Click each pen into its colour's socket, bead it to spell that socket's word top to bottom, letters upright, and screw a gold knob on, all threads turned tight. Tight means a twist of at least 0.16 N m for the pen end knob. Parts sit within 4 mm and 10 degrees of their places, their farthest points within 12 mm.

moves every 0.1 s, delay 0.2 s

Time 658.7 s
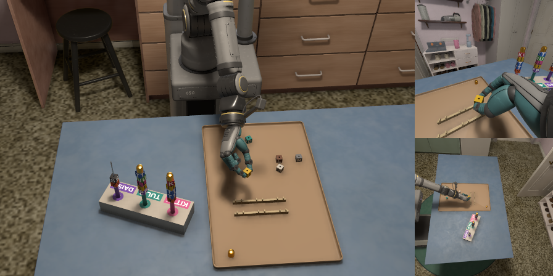C546 R521720441550571450429500429005t513526604i513549606m505538553e502642544

R433476497500525500500
R434476497500525500500t501510497i501491497
R434476497500526500500t501506498i501494498
R434476497500526500500m500500501
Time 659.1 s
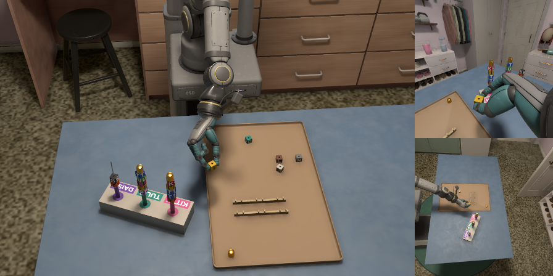C546 R499712439535571438413500451005t513526604i513549606m505538553e502640548

R434476497500526500500
R434476497500526500500
R435476497500526500500
R435475496500526500500
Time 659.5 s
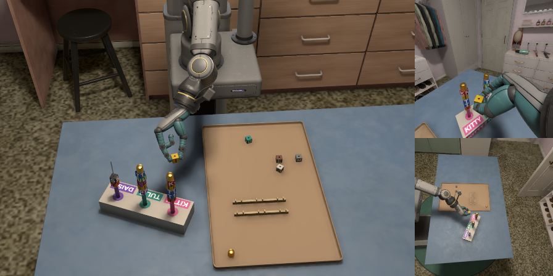C546 R478704438516571431403500477005t513526604i513550606m505538554e499640548

R438482496500524501500
R443494496500523501500
R455508497500519501500
R471519498500513500500
